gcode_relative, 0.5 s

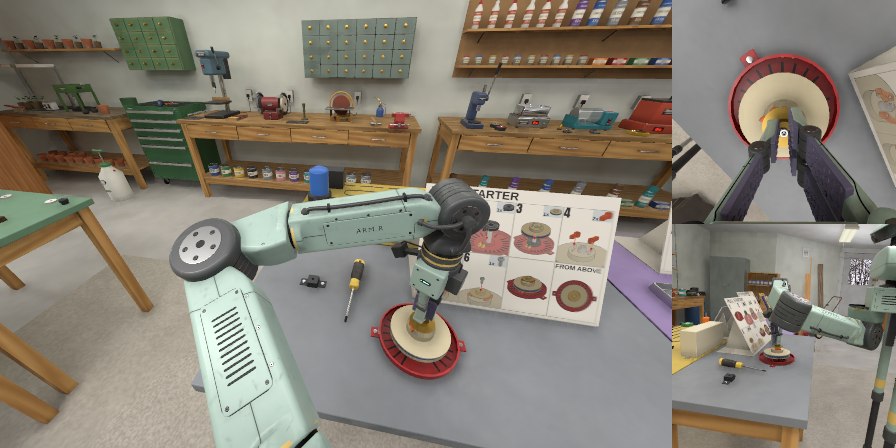R 584 -67 92, 0 0 -100, 89 -46 0, 9. Base. Camera 242 23 511, 80 22 -55, 26 -97 0

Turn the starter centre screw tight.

G91 G1 X2.6 Y-4.3 Z0.0 A0.1 B0.1 C-49.7 S0.4
